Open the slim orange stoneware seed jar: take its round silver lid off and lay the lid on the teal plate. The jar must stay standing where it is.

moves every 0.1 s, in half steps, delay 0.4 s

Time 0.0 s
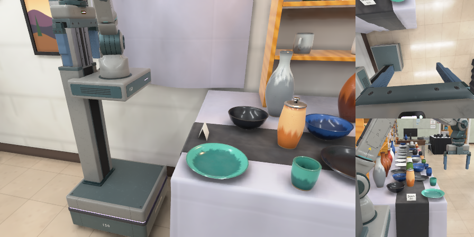C524 R437524403500600499476499403110e426442486

hold
R520502503499502498500
R550506509497504495500
R584512516496504493500
R604514519497504490500
R612514519496506488500
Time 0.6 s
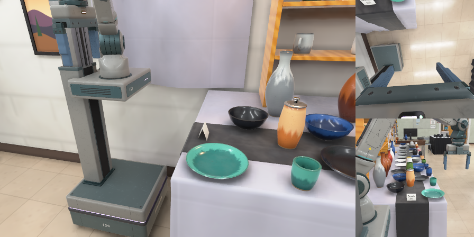C524 R437524403500600499476499403110e426442486

R613516521496506488493
R613516521494506489500
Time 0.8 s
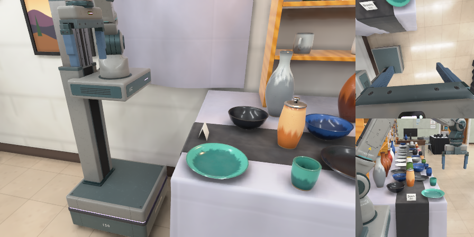C524 R444525404502600498475499403110e427442487

R612514519494506489492
R612514519496506488500
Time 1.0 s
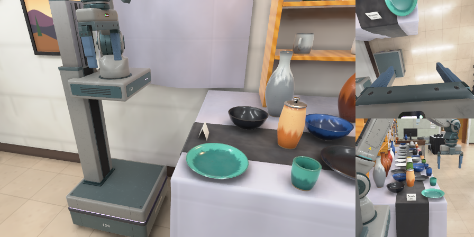C524 R454527406506600497473499404110e430441488

R613516521496508488494
R613516521496508488500
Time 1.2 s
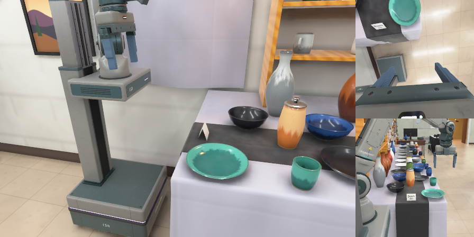C524 R466528408509599495471498404103e432441488

R613514521494506489493
R612514519494506489500
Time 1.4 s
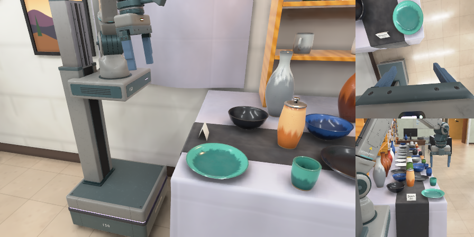C524 R477530410513599493469498405095e436442489

R612516519494506489493
R612516519496506488500
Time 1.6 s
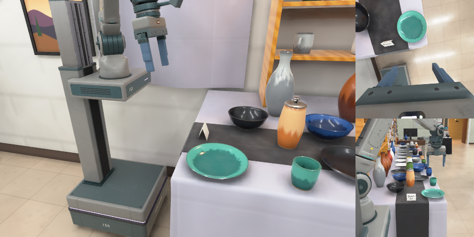C524 R489532412517598492466498406089e439443488

R613514521496506488493
R613514521496506488500
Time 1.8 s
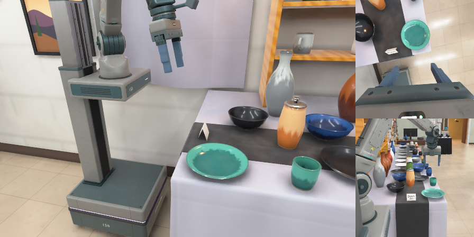C524 R500533414520597490464497407082e443444488

R613514521494506489493
R612516519494506489500
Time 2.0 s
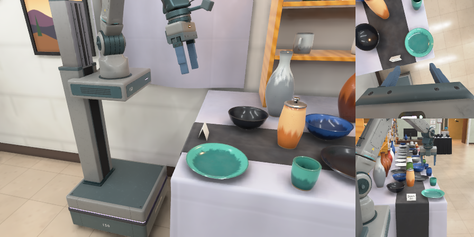C524 R512535416523597488462497408075e448446488

R612514519494506489494
R612514519496506488500
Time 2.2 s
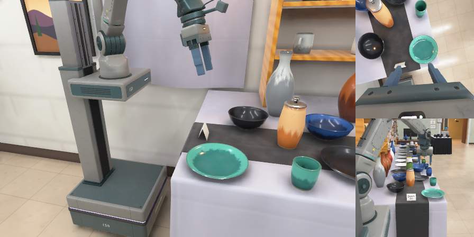C524 R523536418527595486459498409068e453448487

R613514521496506488500
R613514521493506488500
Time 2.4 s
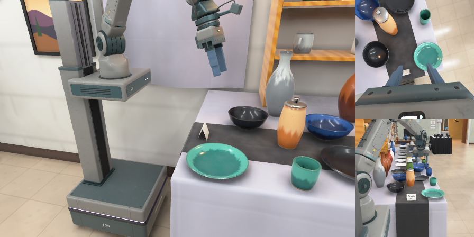C524 R535537420530594484457498410061e458451487

R613514521493506488500
R611514520494506489500
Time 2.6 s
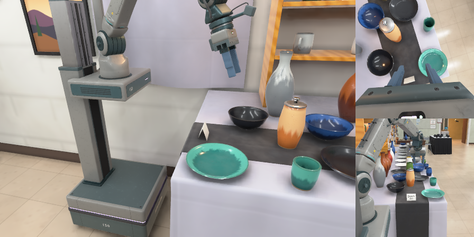C524 R546539422533593482455498411055e464454487

R608514519494506489500
R596512518494506489500
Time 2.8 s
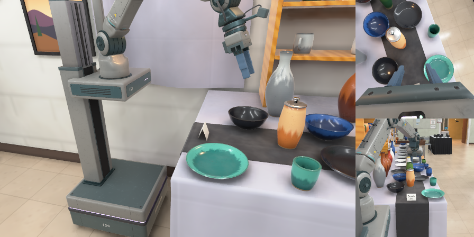C524 R558540424536591480453499412055e471458488

R579508516497504490500
R550504509
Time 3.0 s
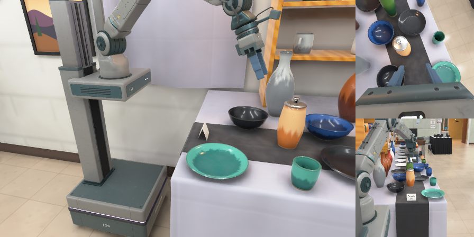C524 R569542426539589477451499413055e477463489

hold
R503500501499500498500
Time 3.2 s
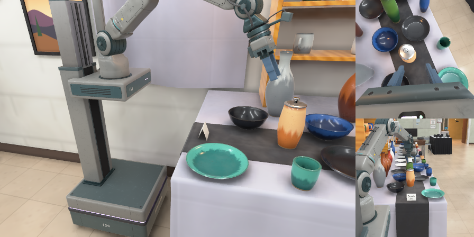C524 R580543428541588475449499414055e484469490

hold
R500500500
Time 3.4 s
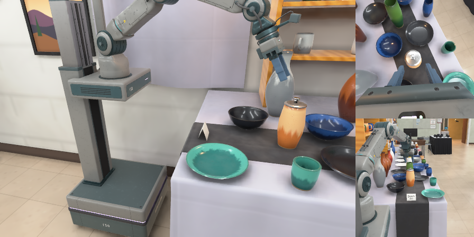C524 R587544429543586474448500415055e489475491

R504506498500500500496
R512522493497500499500
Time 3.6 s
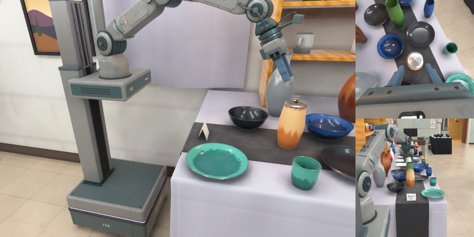C524 R589544429544586474448500415055e490477491

R522540490495500496495
R529554487496500493500
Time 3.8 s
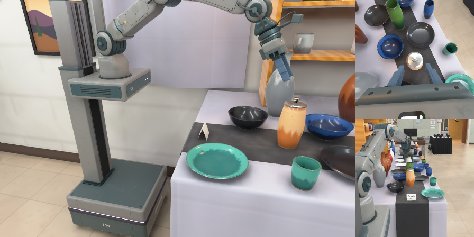C524 R588544429544586473448500415055e490476491

R531556486495500491497
R528550485496500493500
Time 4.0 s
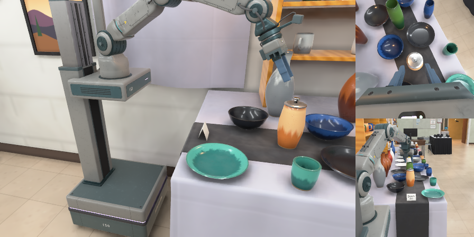C524 R589545429544586473448500415051e490477491

R523544488494500494500
R518530491
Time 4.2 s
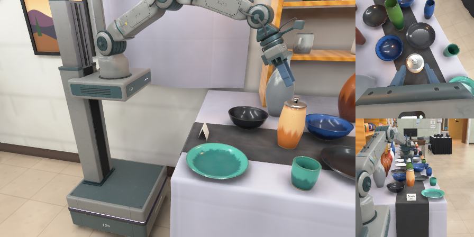C524 R592549428546584472448500415046e492480490

R511520494498500496500
R505508497
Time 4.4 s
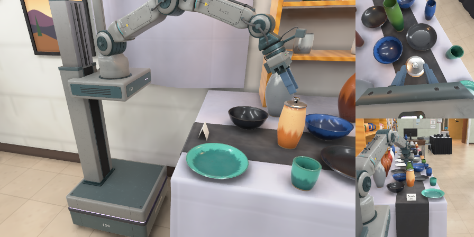C524 R594554427547583471448500415043e494485489

hold
R500500500
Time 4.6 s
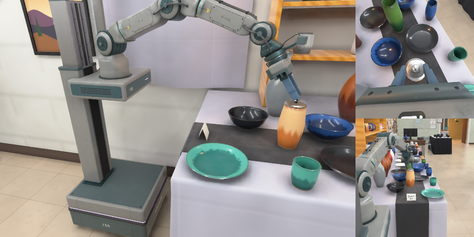C524 R597559425549581469448499415043e496489488

R500500500500500500460
R500500500500500500460
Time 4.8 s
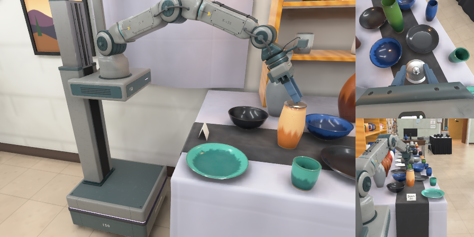C524 R598561424550581469448500415043e497491488

R500500500500500500462
R500500500
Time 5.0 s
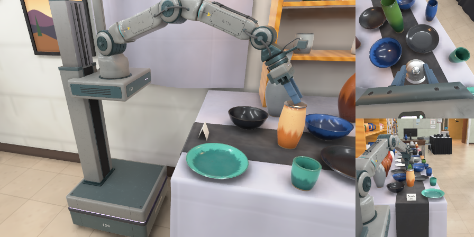C524 R598561424550581469448500415043e497492488

hold
hold
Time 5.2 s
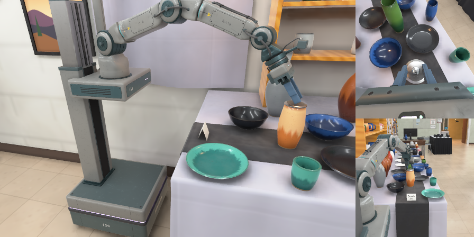C524 R598561424550581469448500415023e497492488

R499482498
R494464497
R471452488500502500500
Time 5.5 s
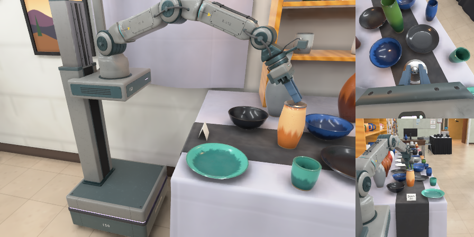C524 R598561424550581469448500415019e497492488

R445460478500504500500
R420474466500508500500
R405494458500512500500
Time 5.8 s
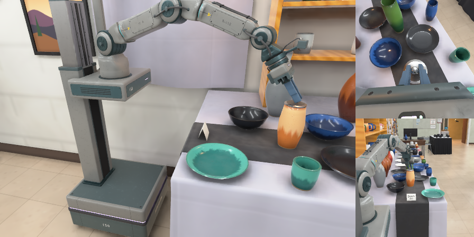C524 R598561424550581469448500415019e496492488

R398512458500514500500
R398524458500514500500
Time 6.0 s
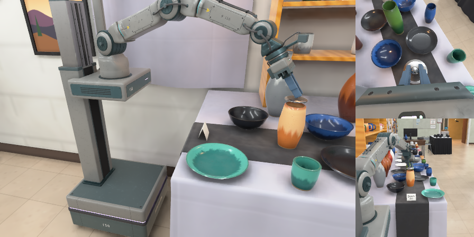C524 R596556424550581469447500415019e495488488

R402536457501514502500
R406546460501514502500
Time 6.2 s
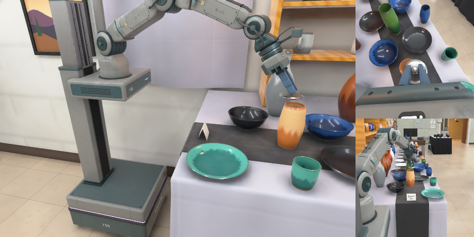C524 R588553420549581467445500416019e490480487

R409554463500514500500
R410558464500514500500
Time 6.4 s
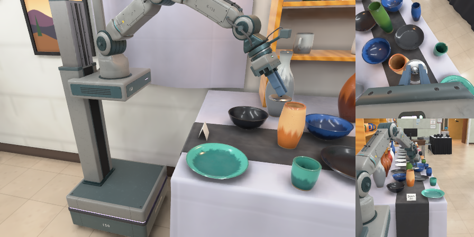C524 R578554416548580465442500419019e485474486

R413562465500514500500
R416566466501514502500
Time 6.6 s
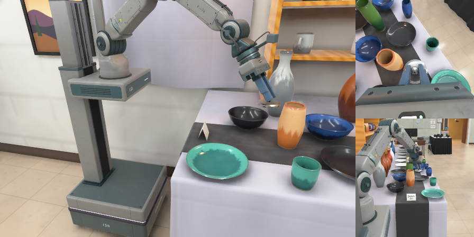C524 R568557412546581463438500422019e481471484

R418570467501514502500
R424572468498514501500
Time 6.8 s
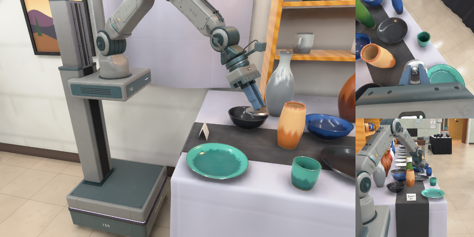C524 R559562408544581461434500425019e478470482

R435572472498514501500
R447570478500512500500
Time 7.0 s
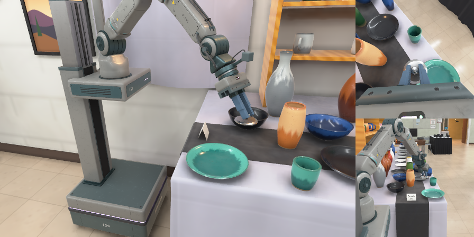C524 R550568405543581459430500428019e476470479

R462560484
R475548491
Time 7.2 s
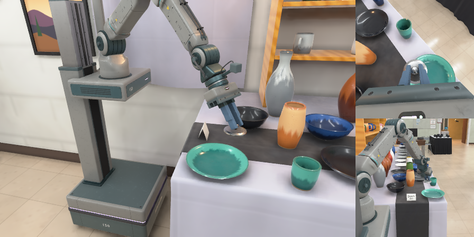C524 R542576401540581457427500432019e474471476

R486526496
hold
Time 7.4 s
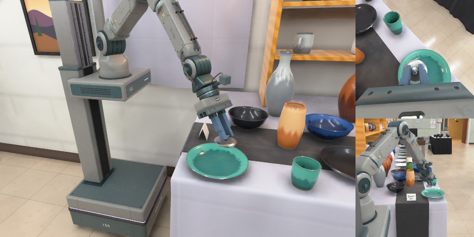C524 R535583398538581455424499435019e473474473

hold
hold
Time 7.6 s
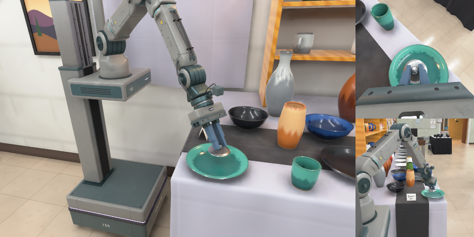C524 R531590396537581454422500438019e473478470

hold
R500508500
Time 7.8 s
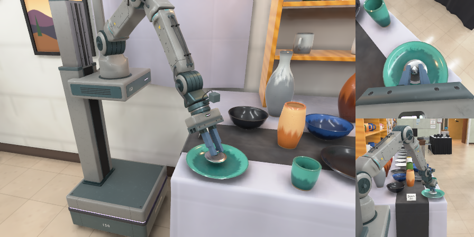C524 R529593396537581454422500438019e472480468

R500518500
R500524500
R500520500
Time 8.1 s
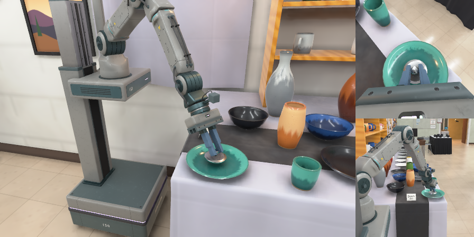C524 R529593396537581454422500437019e472480468

R500514500
R500510500
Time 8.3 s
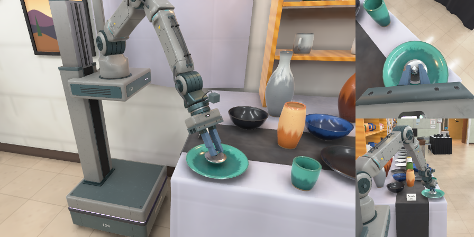C524 R529593396537581454422500437019e472480468

hold
hold
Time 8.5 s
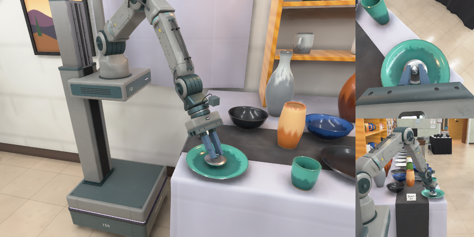C524 R529596396537581454422500437019e473482467

R498502501500500500531
hold
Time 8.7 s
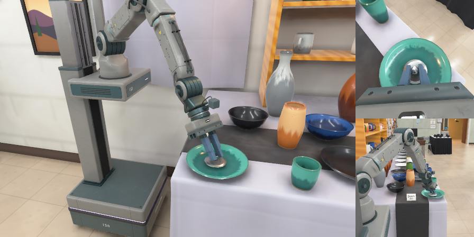C524 R529597396537581454422500438019e473483466

R500500500
hold
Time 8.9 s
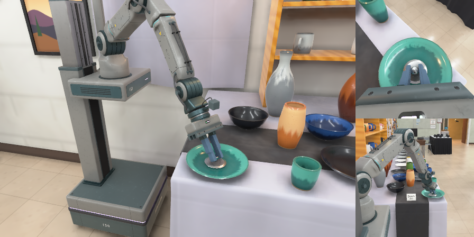C524 R529598396537581454422500437019e473483466

R501494502
R495474507
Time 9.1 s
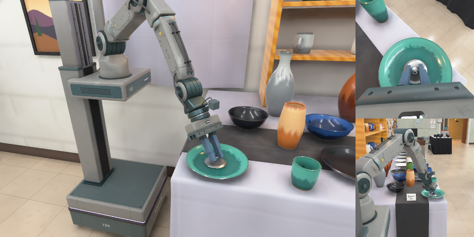C524 R529598396537581454422500438033e473483466

R489446513
R483420518
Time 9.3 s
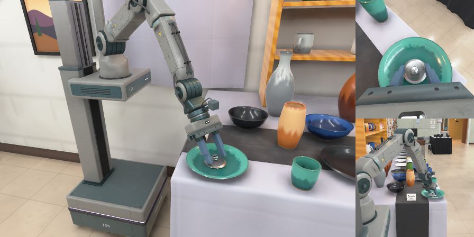C524 R529598396537581454422500437050e473483466

R482410521
R484418520
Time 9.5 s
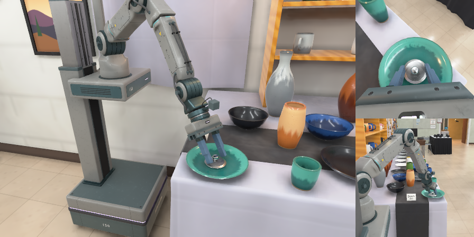C524 R529598396537581454422500437050e473483466

R489436517
R492466511
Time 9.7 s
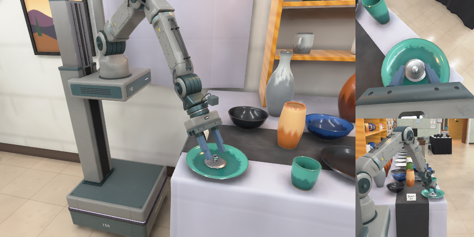C524 R528593397537581454422500437050e472479468

R497486504
hold
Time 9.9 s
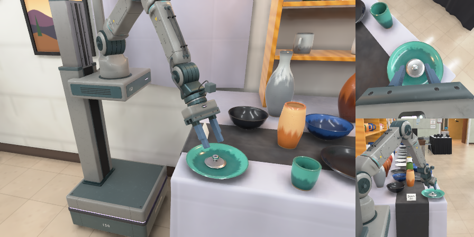C524 R526584399537581454422500437050e469471472

hold
hold
